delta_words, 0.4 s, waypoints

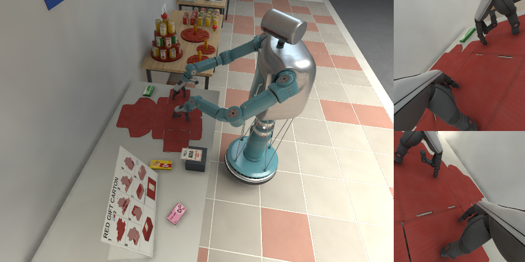R -92 1115 1321, 0 100 0, -89 0 -46, 47, tips 20 5 126, 15 90 127, 6 43 66. L -70 1117 1102, 0 100 0, 96 0 -29, 60, tips 14 3 125, 16 -100 126, 6 -44 74. Base. Camera 1912, 3 75 66, 100 -4 0

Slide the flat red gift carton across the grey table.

R down 7 away 7 tipaway 0 open 17t494487497i500508499m500500505 L right 2 down 6 away 3 tipaway 0 close 6t503495501i500507501m500500498 B500500500
